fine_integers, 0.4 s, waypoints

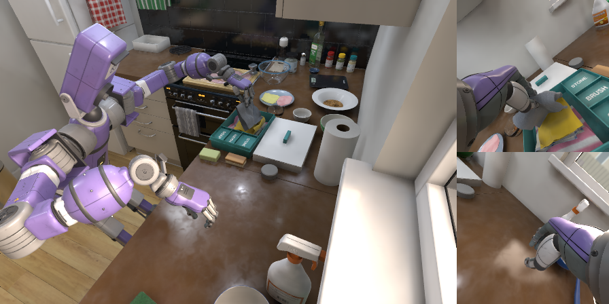R 587 -211 133, 9 1 -100, 99 9 9, 28, tips 15 25 124, 21 69 125, 4 69 125, -13 69 121. L 571 393 147, 31 -9 -95, -91 28 -32, 0, tips 15 -38 124, 22 -50 126, 5 -48 126, -12 -47 121. Base. Camera 812 -594 754, -25 71 -66, 96 29 -5
58725,-21059,13305,20779,22716,1021,2830,1508,2529,12389,2067,6853,12498,367,6866,12508,-1271,6869,12118,57096,39255,14720,-17323,23522,-3798,0,1488,-3761,12434,2227,-5014,12565,475,-4808,12578,-1246,-4680,12148,0,0,0

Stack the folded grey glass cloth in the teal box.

58721,-21065,13311,20777,22709,1016,2895,1511,2454,12392,2110,6902,12486,356,6916,12512,-1269,6874,12115,53664,39939,10652,-18039,22876,-3809,0,2009,-7617,10326,1758,-2541,11269,502,-3524,11784,-1246,-4674,12149,-11,-16,-1
